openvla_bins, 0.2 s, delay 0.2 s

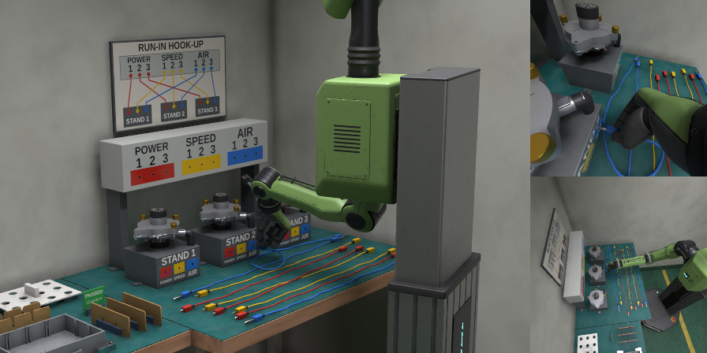R -6 190 2358, -41 86 31, 74 12 66, 0, tips 15 36 124, 16 58 125, 6 45 63, -10 44 55. Base. Camera 733, -1 -98 -21

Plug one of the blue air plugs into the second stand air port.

128 128 128 128 128 128 1 128 128 128 128 128 128 128 128 128 128 128 128 128 128 128
